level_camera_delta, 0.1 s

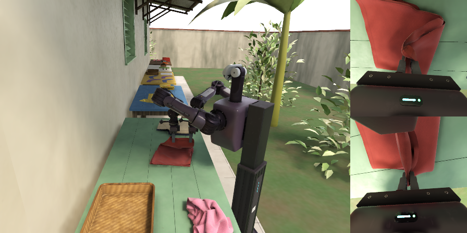R 133 713 1425, -7 100 -5, 3 5 100, 7. L 11 715 1426, 3 100 -5, 3 5 100, 13. Base. Camera 1625, 1 35 94, 100 -3 0

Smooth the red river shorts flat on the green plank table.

R499500499500500500499 L499500499500500500494 B461539500
